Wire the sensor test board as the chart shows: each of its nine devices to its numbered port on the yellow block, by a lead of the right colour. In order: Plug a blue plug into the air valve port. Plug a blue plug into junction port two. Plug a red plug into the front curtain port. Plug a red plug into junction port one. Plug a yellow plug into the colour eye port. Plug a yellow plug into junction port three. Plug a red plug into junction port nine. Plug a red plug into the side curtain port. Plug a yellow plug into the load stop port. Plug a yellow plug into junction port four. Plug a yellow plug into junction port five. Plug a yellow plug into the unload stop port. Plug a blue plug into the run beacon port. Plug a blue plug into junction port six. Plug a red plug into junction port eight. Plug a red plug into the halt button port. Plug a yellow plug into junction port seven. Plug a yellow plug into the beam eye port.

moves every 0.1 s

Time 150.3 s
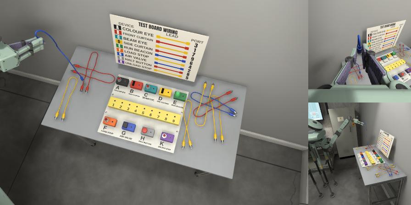C570 R398670371557544570578500437013e332706270

hold
hold
hold
hold
hold
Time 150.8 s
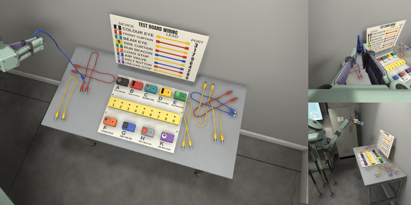C570 R398670371557544570578500437013e332706270

hold
hold
hold
hold
hold
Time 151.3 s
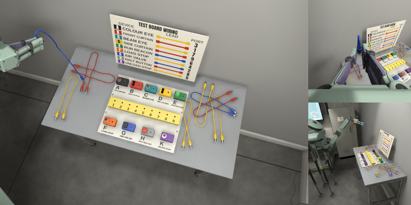C570 R398670371557544570578500437013e332706270

hold
hold
hold
hold
hold
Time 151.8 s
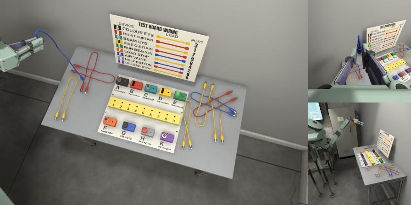C570 R398670371557544570578500437013e332706270

hold
hold
hold
hold
hold
